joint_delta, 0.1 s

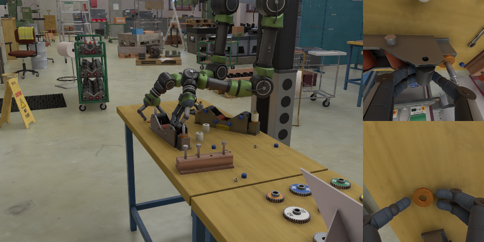R joints -14 1 92 -23 -54 -146, 549 -145 5, 8 -2 -100, -97 22 -9, 45, tips 0 -31 129, 12 30 130, -12 30 130. L joints -18 -2 105 -57 -93 -67, 534 220 95, 49 19 -85, -9 98 16, 25, tips 0 22 144, 12 -20 146, -12 -20 146. Torso joints 749. Base. Camera 1073 1641 595, -35 -89 -30, -93 37 0

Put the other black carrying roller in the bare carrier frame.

R500500500500501500501t500500500i500500500m500499500 L499500490501505509485t500481493i500518493m500516494 B500500500
